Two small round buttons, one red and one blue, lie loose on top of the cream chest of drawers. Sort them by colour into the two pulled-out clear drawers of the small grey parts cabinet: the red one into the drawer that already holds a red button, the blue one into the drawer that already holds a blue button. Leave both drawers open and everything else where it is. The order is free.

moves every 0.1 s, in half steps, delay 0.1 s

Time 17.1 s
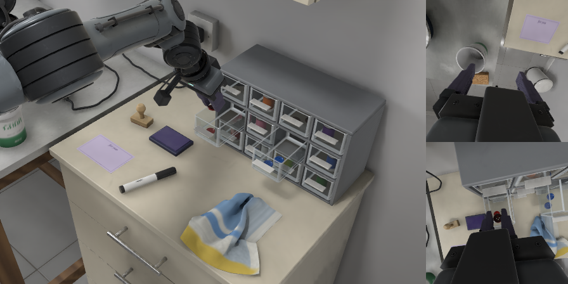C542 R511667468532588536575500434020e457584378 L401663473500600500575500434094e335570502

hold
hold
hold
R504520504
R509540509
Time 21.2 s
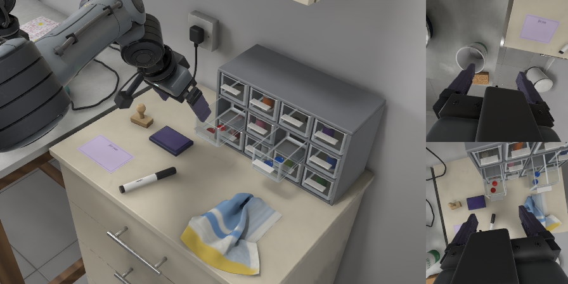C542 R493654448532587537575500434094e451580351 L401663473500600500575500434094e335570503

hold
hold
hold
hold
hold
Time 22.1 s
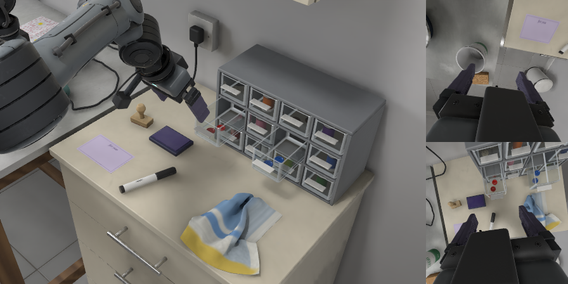C542 R493654448532587536575500434094e451580352 L401663473500600500575500434094e335570503

done
